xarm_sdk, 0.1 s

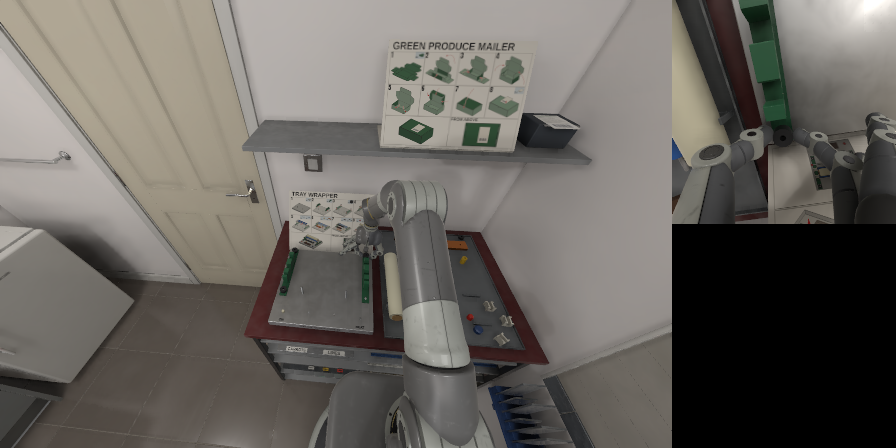R 687 92 65, -2 2 -100, 21 98 1, 24, tips 0 -26 175, 30 111 168, 0 21 177, -30 110 169. Base. Camera 21 166 891, 72 7 -69, 10 -99 0
arm.set_servo_cartesian([687.0, 92.3, 64.6, 179.2, -1.2, 167.9])
arm.set_gripper_position(137)
arm.move_thumb(0.0, -26.3, 175.2)
arm.move_index(30.3, 110.6, 168.3)
arm.move_middle(0.0, 21.5, 177.1)
arm.move_ring(-30.3, 109.7, 169.2)
base.move(0.0, 0.0, 0.0)

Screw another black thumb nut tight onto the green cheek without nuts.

arm.set_servo_cartesian([686.9, 91.5, 64.5, 179.0, -0.6, 189.6])
arm.set_gripper_position(140)
arm.move_thumb(0.0, -27.0, 175.1)
arm.move_index(30.3, 112.3, 167.9)
arm.move_middle(0.0, 20.7, 176.9)
arm.move_ring(-30.3, 111.4, 168.0)
